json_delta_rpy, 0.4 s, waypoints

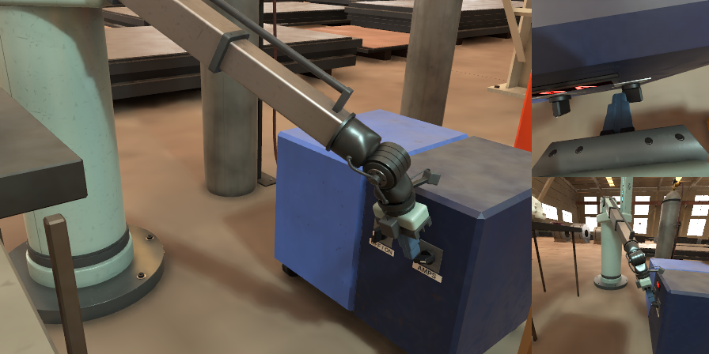R 297 888 346, -23 35 -91, 71 70 9, 0. Camera 1179 704 864, -91 -12 -39, -13 99 2

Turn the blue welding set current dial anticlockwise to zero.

{"arm": {"position": {"x": 6.1, "y": 7.1, "z": -11.5}}}
